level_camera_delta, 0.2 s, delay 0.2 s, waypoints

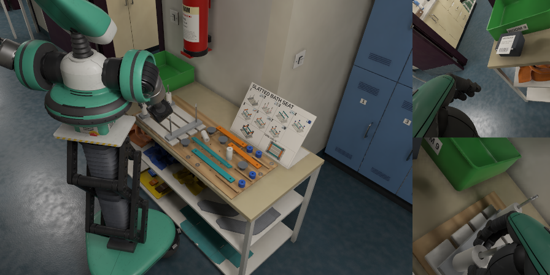R -345 1113 1601, 1 100 -3, 48 2 88, 24, tips 15 27 124, 23 66 125, 6 65 126, -10 42 56, -22 41 51. L -754 889 1510, 0 100 -1, -17 0 -99, 96, tips 15 12 123, 21 -106 124, 4 -106 125, -13 -107 122, -28 -104 102. Base. Camera 1220, 1 65 76, 100 -2 0

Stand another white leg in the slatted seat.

R500504500500500500502t500499500i500502500m500502500r501499501l500500500 L500499501501501500500 B500500500
